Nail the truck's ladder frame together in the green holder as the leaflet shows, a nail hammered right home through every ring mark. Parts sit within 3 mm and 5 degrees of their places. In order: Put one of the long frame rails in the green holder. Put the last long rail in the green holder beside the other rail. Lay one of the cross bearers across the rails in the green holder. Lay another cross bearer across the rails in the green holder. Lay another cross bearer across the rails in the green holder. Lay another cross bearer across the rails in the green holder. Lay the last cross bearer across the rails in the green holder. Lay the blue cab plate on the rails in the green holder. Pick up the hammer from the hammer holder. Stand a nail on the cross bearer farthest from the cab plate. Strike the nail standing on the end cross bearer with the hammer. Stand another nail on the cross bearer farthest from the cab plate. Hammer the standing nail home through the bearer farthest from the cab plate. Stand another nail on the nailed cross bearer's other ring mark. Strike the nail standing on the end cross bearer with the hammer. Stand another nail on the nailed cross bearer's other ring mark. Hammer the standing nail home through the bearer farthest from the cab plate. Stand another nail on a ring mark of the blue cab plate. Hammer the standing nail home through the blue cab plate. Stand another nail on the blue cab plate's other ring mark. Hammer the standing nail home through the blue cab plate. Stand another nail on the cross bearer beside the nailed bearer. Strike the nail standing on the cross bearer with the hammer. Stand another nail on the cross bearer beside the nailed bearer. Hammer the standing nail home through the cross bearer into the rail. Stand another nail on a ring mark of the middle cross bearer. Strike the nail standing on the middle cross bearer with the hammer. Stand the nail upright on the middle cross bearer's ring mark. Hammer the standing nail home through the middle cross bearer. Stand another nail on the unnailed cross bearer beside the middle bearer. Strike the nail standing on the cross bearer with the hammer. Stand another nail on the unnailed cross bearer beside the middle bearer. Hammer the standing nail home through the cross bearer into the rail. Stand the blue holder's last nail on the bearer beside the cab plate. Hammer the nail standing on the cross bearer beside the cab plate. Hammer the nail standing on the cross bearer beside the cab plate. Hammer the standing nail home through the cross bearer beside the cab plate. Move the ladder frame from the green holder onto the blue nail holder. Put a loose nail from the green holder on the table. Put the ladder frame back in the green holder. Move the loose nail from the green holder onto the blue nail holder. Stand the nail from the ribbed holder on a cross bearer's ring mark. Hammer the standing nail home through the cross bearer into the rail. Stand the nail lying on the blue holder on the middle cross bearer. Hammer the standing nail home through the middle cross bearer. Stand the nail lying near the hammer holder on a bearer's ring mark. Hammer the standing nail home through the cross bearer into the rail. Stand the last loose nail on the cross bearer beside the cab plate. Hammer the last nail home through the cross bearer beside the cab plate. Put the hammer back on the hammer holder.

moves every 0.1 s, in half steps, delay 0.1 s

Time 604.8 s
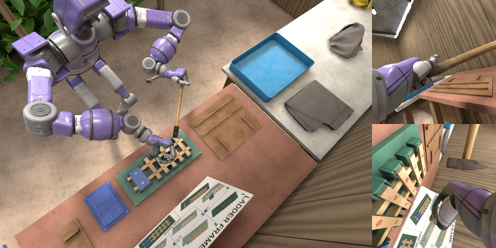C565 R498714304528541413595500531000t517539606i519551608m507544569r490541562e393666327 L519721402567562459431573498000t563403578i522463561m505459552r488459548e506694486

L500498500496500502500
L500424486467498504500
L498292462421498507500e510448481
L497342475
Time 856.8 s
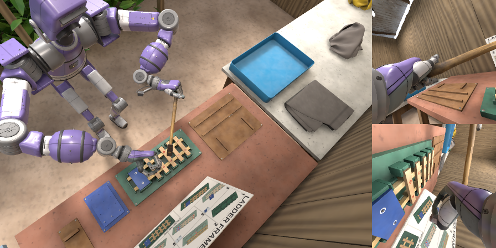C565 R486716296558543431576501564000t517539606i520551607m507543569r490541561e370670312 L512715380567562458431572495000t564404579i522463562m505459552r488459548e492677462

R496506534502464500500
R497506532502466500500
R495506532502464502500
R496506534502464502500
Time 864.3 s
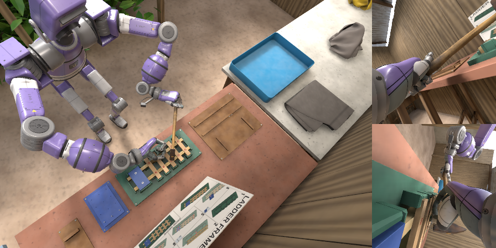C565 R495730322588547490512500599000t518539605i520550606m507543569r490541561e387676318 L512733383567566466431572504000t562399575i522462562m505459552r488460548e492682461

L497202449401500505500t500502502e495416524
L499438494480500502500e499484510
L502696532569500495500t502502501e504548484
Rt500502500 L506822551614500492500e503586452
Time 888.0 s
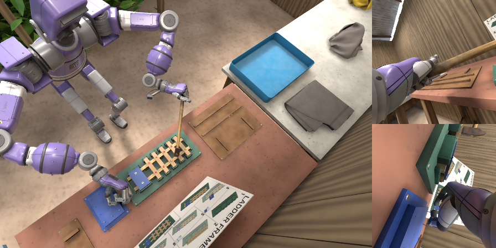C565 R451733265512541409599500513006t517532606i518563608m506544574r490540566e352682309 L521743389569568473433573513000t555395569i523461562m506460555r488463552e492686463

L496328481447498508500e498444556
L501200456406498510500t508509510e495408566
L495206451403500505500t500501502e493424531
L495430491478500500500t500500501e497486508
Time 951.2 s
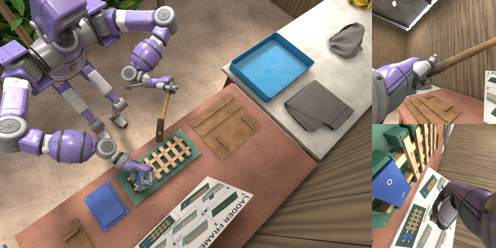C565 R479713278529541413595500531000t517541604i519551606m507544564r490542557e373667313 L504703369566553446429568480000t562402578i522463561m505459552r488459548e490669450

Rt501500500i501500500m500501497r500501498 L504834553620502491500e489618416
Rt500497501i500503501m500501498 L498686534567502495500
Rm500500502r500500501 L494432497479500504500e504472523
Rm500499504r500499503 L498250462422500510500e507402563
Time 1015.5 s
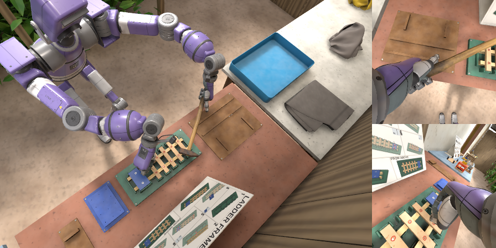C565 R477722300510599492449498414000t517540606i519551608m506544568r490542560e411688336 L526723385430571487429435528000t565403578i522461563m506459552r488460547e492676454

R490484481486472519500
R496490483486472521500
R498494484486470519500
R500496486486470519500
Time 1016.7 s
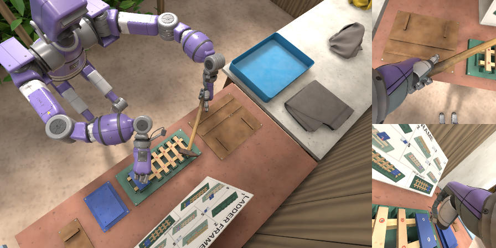C565 R474718290486590458519461410000t517540606i519551608m506544568r490542560e400688326 L526723385430571487429435528000t565403578i522461563m506459552r488460547e492676454

R497498488486472517500
R497500490488472517500
R497500490488470519500
R499498488486470519500
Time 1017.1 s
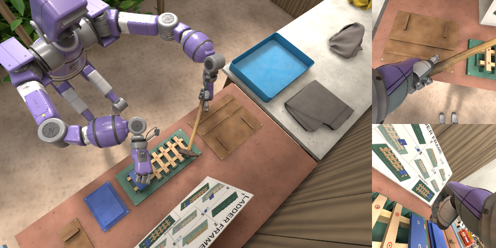C565 R474717287485583446544456421000t517540606i519551608m506544568r490542560e394687321 L526723385430571487429435528000t565403578i522461563m506459552r488460547e492676454

R497498488486472519500e474488483
R497498488486472519500e472486483
R497498488486470517500e472490483
R497500488486470517500
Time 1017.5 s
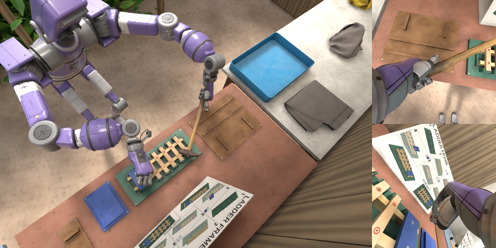C565 R473716284487574434565456438000t517540606i519551608m506544568r490542560e388685318 L526723385430571487429435528000t565403578i522461563m506459552r488460547e492676454

R495498487486472519500
R497498488486472519500
R497498490486470519500
R495500487488470519500
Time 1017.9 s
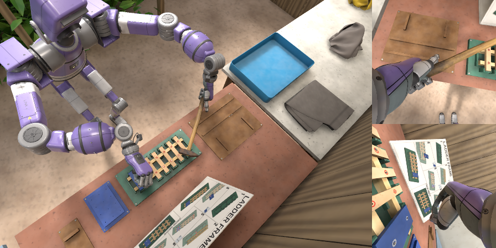C565 R473716281493565424582461459000t517540606i519551608m506544568r490542560e381684315 L526723385430571487429435528000t565403578i522461563m506459552r488460547e492676454

R495500487488470519500
R495498487486470517500
R495498487486472517500e471484491
R496498485486472519500 L498498498
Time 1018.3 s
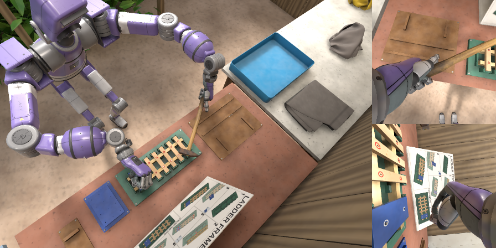C565 R473715278502556417594470482000t517540606i519551608m506544568r490542560e374681312 L526723385430571487429435528000t565403578i522461563m506459552r488460547e492676454

R496498485486470519500 L482496484
R496500485488470519500 L464496466
R495500487488470517500 L445492448
R496498485486470517500 L433492436
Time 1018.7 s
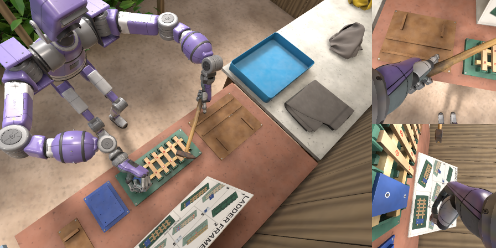C565 R472715274513548413598483506000t517540606i519551608m506544568r490542560e368679310 L521722380430571487429435528000t565403578i522461563m506459552r488460547e492675454

R496498485486474517500 L431492436
R495498487488476515500 L438492443
R497498492493480511500 L452494457e498490480
R497498494493486509500 L467494468e498490484
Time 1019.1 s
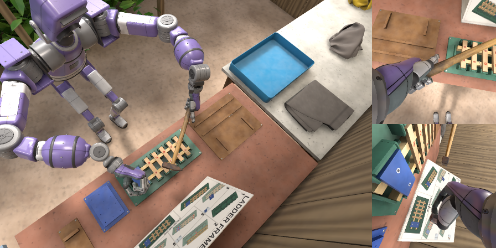C565 R472714272525542413596496526000t517540606i519551608m506544568r490542560e364675310 L507721367431571487429435528000t565403578i522461563m506459552r488460547e491674449

R498498496495492506500 L482496484e501498492
L494502495e504504500
Le502502500
L502496500494500501500
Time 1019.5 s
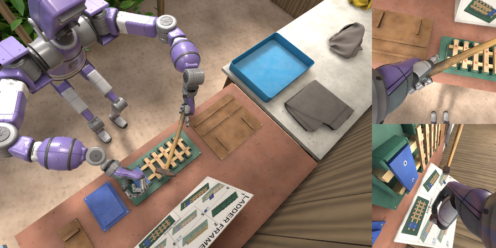C565 R472714271528540413595500531000t517540606i519551608m506544568r490542560e363675310 L504721364430571487429435528000t565403578i522461563m506459552r488460547e491674448

hold
R500502504500498500500 L502500500
R506506523496492498500 L512508499
R511510545489486493500 L521514496
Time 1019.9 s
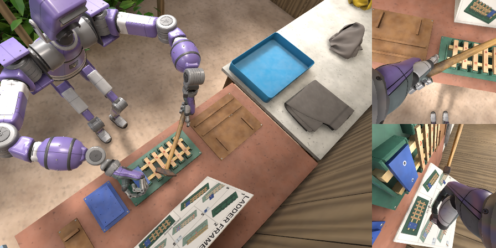C565 R472714272530540413595500532000t517540606i519551608m506544568r490542560e363675310 L504721364430570487429435528000t565403578i522461563m506459552r488460547e491674447

R517514564483480488500 L517510496496500502500
R522516579481474486500
R523516585479472486500
R522518577481474486500t500503499
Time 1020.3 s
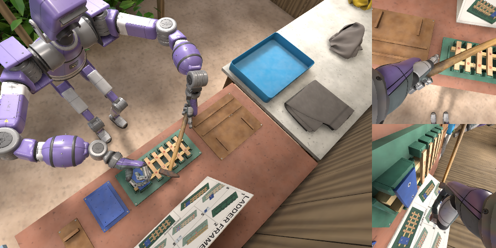C565 R477717287547527416588497547000t517540606i519551608m506544568r490542560e361686310 L507723363430570487430435528000t565403578i522461563m506459552r488460547e490675445

R530526556487480491500i501497499m500500499r500500499
R536532536491486493500t501503498i501497498
R534534520m500500498e532532505
R523532507t500503498m500500499e526524505
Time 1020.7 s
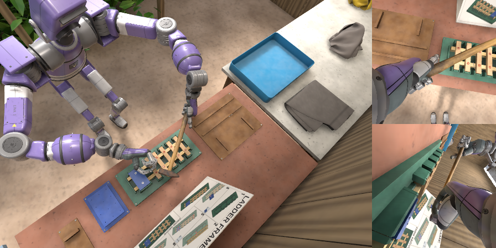C565 R484722298559516421581496559000t518540606i520550608m507544567r490542560e365695311 L507723364430570487430435528000t565403578i522461563m506459552r488460547e490676446

R512516499t500503499i500498499m500500501e514512504
R504504500 L500494500
Rr500500501
hold
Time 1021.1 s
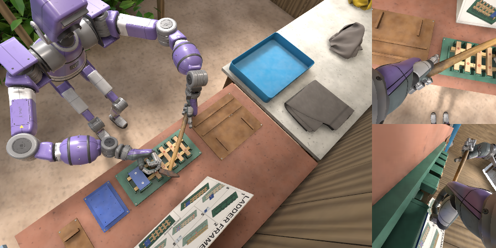C565 R486726298559515421581496559000t517540606i520551608m507544567r490542559e367697312 L507723364430570487430435528000t565403578i522461563m506459552r488460547e491676446

hold
R500504500
R500508500
R500510500
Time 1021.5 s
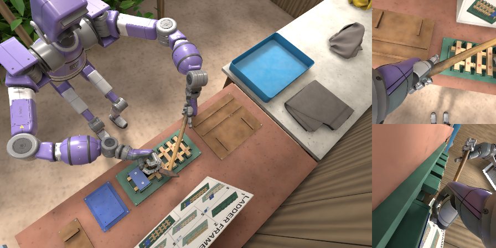C565 R486727298559515421581496559000t517540606i520551608m507544568r490542560e367698312 L507723364430570487430435528000t565403578i522461563m506459552r488460547e491676446

R498510500
R498514500
R500514500
R500510500
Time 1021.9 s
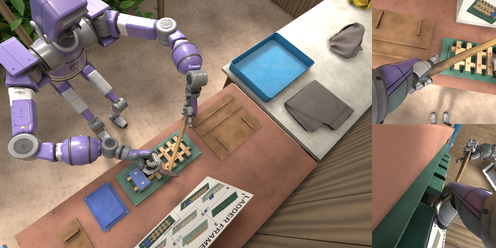C565 R486728298559515421581496559000t517540606i519551608m507544568r490542560e367699312 L507723364430570487430435528000t565403578i522461563m506459552r488460547e491676446

hold
R498502498
hold
hold
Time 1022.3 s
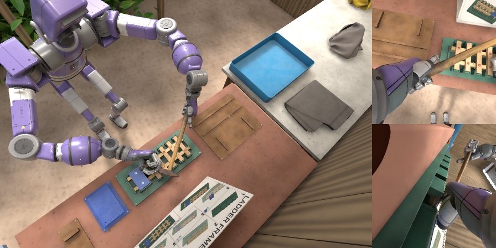C565 R486729298559515421581496559000t517540606i519551608m507544568r490542560e367699312 L507723364430570487430435528000t565403578i522461563m506459552r488460547e491676446

R500502500
hold
hold
L488510503
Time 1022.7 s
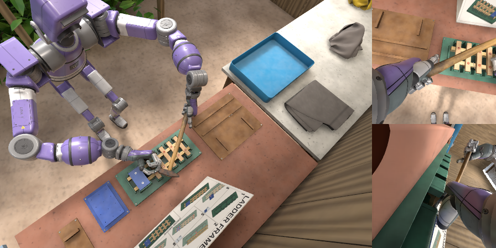C565 R486729298559515421581496559000t517540606i519551608m507544568r490542560e367699312 L507723364430570487430435528000t565403578i522461563m506459552r488460547e491676446

L475522507
L473524509
L477516506
L488514503498500500500
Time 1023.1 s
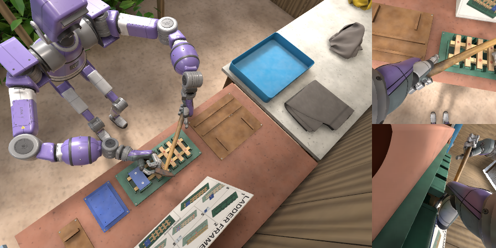C565 R486729298559515421581496559000t517540606i519551608m507544568r490542560e367699312 L502727365430570486430435528000t565403578i522461563m506459552r488460547e491678450

L496512502
L500508500500500498500
L502502498500500496500
R500500500
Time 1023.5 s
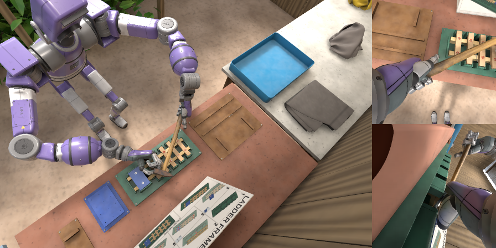C565 R486729298559516421581496559000t517540606i519551608m507544568r490542560e367699312 L501729365431572488428435526000t565404578i522462563m506459552r488460547e491678449

L500500500
L500500500498500500500
hold
hold
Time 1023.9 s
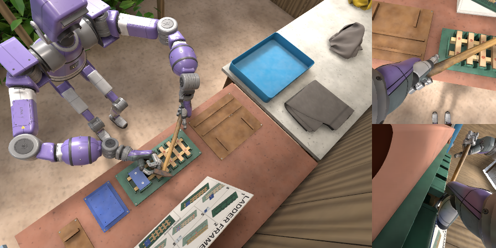C565 R486729298559516421581496559000t517540606i519551608m507544568r490542560e367699312 L501729365431572489428436526000t565404578i522462563m506459552r488460547e491678449

Rt501501499i500498499
Rt499500500i500499500
Rt500499500i500501500
Rt500498500i500502500
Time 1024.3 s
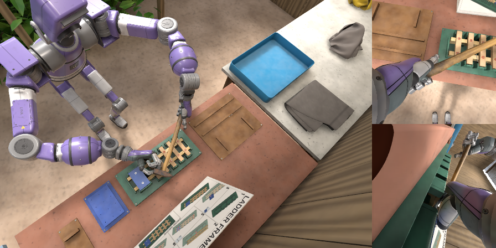C565 R486729298559516421581496559000t517540606i519551608m507544568r490542560e367699312 L501729365431572489428436526000t565404578i522462563m506459552r488460547e491678449

Rt500497500i500503500
Rt500495500i499507500m500500502r500500501
Rt501492501i499510500m500499503r500499503
Rt501494500m500500505r500499504
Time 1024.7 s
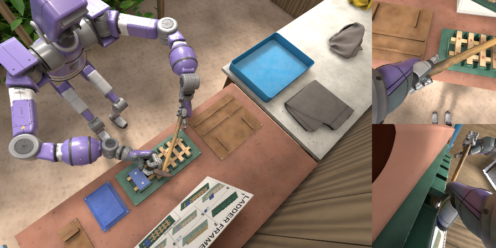C565 R486729298559515421581496559001t517535607i519558608m507544569r490541561e367699312 L501729365431572489428436526000t565404578i522462563m506459552r488460547e491678449

Rr500499504
Rm500500503
R493498509
R483494524r500500501
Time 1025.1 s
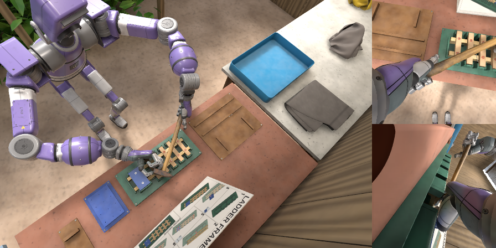C565 R485729299559516421581496559007t518531606i518563608m507543573r490540565e367699312 L501730365431572489428436526000t565404578i522462563m506459552r488460547e491678449

R479478528497500506500
R486452519494500515500
R492438497492500521500m500500501
R496440467492500521500
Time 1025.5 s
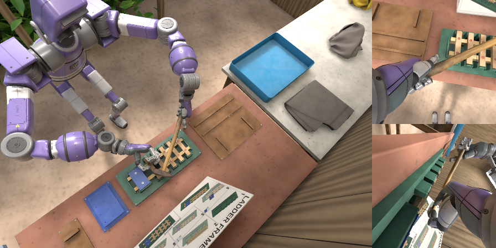C565 R482720302557517420581506559007t518531606i518563608m507543574r490540566e365688310 L501729365431572489428436526000t565404578i522462563m506459552r488460547e491678449

R494458441494500515500
R493476419e488460499
R492498423
R494508445
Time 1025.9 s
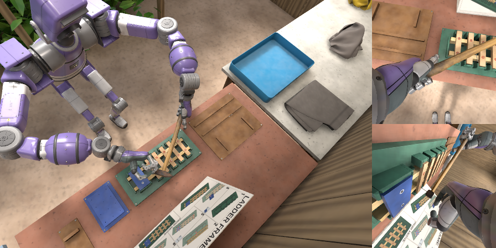C565 R481714287556519419580513559007t518531606i518563608m507543574r490540566e363680310 L501729365431572489428436526000t565404578i522462563m506459552r488460547e491678449

R495512471
hold
hold
R500500500
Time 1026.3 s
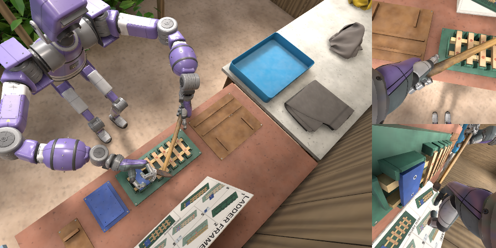C565 R480716283556519420580512559007t518531606i518563608m507543574r490540566e363681310 L501730365431572489428436526000t565404578i522462563m506459552r488460547e491678449

hold
hold
L500498502
hold
hold
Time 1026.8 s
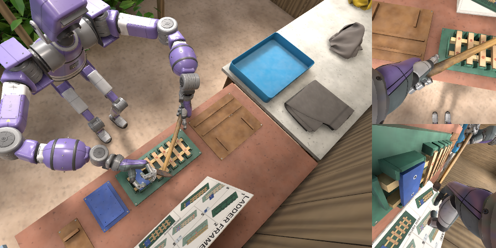C565 R480716283556519419580512559007t518531606i518563608m507543574r490540566e363681310 L501729365431572489428436526000t565404578i522462563m506459552r488460547e491678449

hold
hold
L502500500
hold
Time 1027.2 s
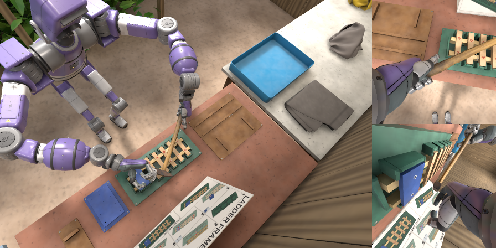C565 R480716283556519419580512559007t518531606i518563608m507543574r490540566e363681310 L501729365431572489428436526000t565404578i522462563m506459552r488460547e491678449

hold
hold
hold
hold
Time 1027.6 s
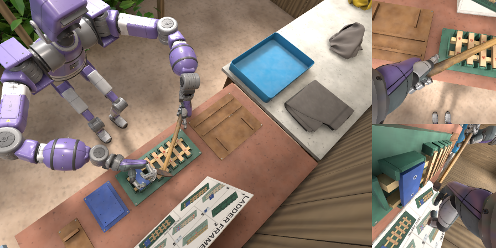C565 R480716283556519419580512559007t518531606i518563608m507543574r490540566e363681310 L501730365431572489428436526000t565404578i522462563m506459552r488460547e491678449

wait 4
R502504502
R502510502
R500512500
R500508498
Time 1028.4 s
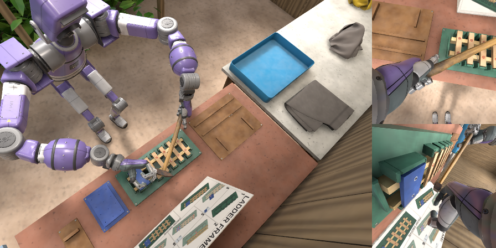C565 R481717283556519419580513559007t518531606i518563608m507543574r490540566e363682310 L501730365431572489428436526000t565404578i522462563m506459552r488460547e491678449

R498508500
R498512500i500500499
R498514498
R500516498i500500499
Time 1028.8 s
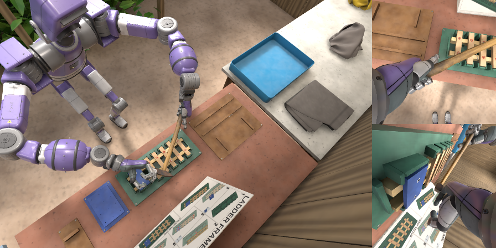C565 R480718283556519420580512559007t518531606i518563608m507543574r490540566e363684310 L501729366431572489428436526000t565404578i522462563m506459552r488460547e491678449

R500520498
R498524498
R498528498i500500501
R498530498i500499501
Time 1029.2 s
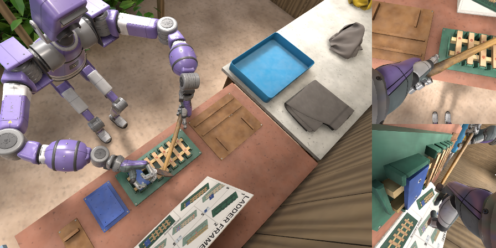C565 R480719283557520420580510559007t518531606i518563607m507543575r490540566e363685310 L501729366431572488428436526000t565404578i522462563m506459552r488460547e491678449

hold
hold
R498528496
R498528496493502505500
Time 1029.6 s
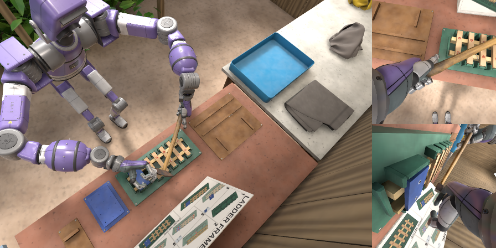C565 R481719283557520420580508559007t518531606i518563608m507543575r490540566e363685310 L501729366431572489428436526000t565404578i522462563m506459552r488460547e491678449

hold
Ri500499499 L502500498
hold
Ri500498499
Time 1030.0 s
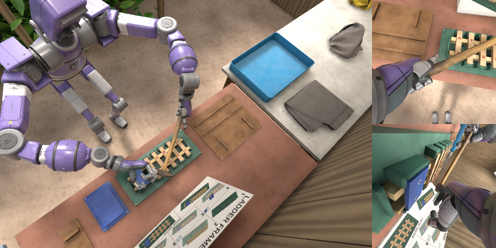C565 R481719283556521420581508559007t518531606i518563608m507543575r490540566e363686310 L501729366431572489428436526000t565403578i522462563m506459552r488460547e491678449

hold
R498528498
hold
R496532498
R496534496
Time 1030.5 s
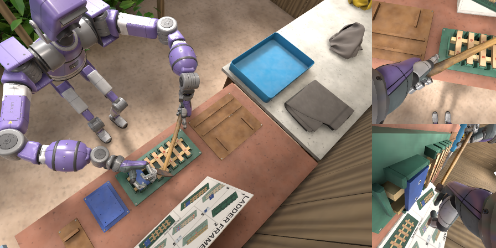C565 R480719283556520420581508559007t518531606i518563608m507543575r490540566e363686310 L501729366431572489428436526000t565403578i522462563m506459552r488460547e491678449

R498536496
R498538496i500499500
R498540496
R498538496
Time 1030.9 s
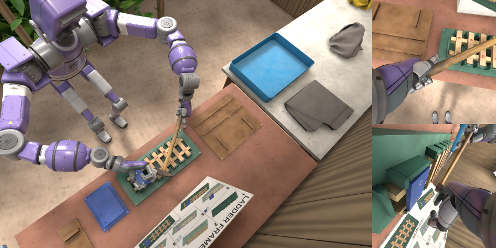C565 R480720283556521420581507559007t518531606i518563608m507543575r490540566e363687310 L501729366432572489428436526000t565403578i522462563m506459552r488460547e491677449

R496540496
R496540496
R496542496
hold
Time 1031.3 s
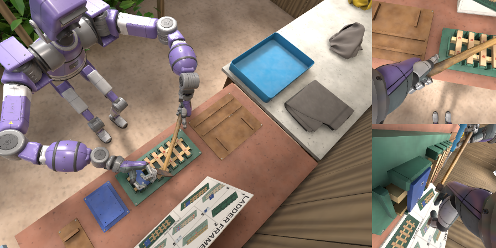C565 R480720283556521420581507559007t518531606i518563608m507543575r490540566e363687310 L501729366432572489428436526000t565403578i522461563m506459552r488460547e491677449

Ri501498500
R497542494
Ri501497500
R498542496489500509500
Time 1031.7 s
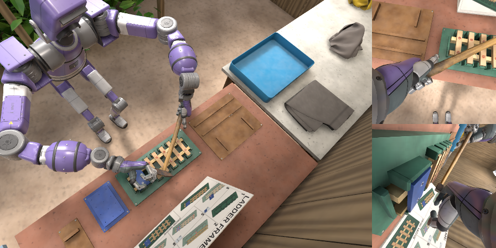C565 R480720283557521420581506559007t518531606i518563608m507543575r490540566e363688310 L501729366432572489428436526000t565403578i522461563m506459552r488460547e491677449

hold
R497542494i501497499
R497542494
hold
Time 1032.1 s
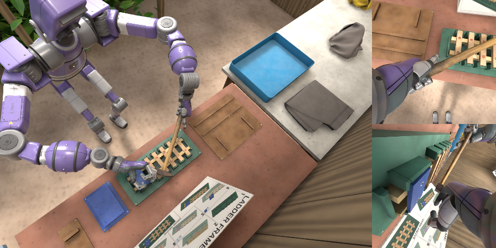C565 R480720283557521421580506559007t518531606i518563608m507543575r490540566e363688310 L501729366432572489428436526000t565403578i522461563m506459552r488460547e491677449

hold
R497544494
R497548494
R497550494
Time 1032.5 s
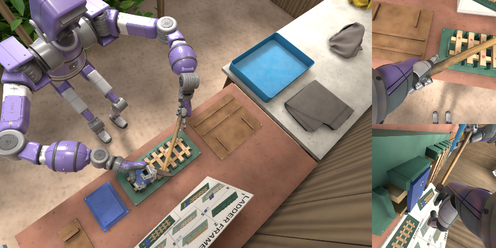C565 R480720283557521421580506559007t518531606i518563608m507543575r490540566e363688310 L501729366432572489428436526000t565403578i522461563m506459552r488460547e491677449

R497550494
R497552494
R497554494
hold
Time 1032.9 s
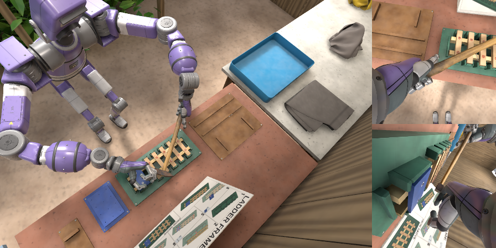C565 R480721283557521421580505559007t518531606i518563608m507543575r490540566e362689310 L501729366432572489428436526000t565403578i522461563m506459552r488460547e491677449

R497554494
R497554494i501497499
hold
hold
R510470503
